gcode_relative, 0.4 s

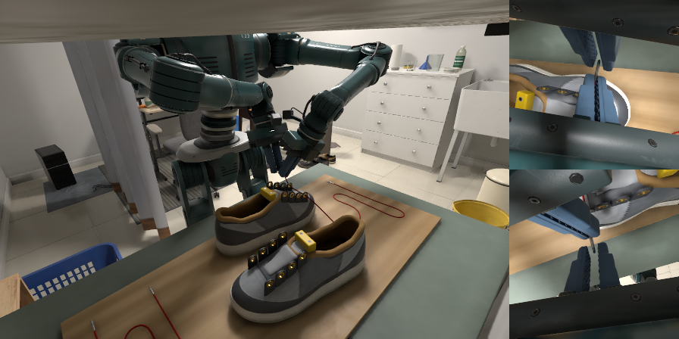R 293 38 117, 35 1 -94, 1 -100 -1, 12. L 327 41 117, -37 -33 -87, -3 94 -34, 3. Base. Camera 832 -354 447, -77 46 -45, 53 85 -6

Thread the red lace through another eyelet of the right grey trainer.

T1 G91 G1 X-13.7 Y-2.3 Z2.1
T2 G91 G1 X6.6 Y2.7 Z-1.1 A0.0 B0.0 C0.0 S0.0
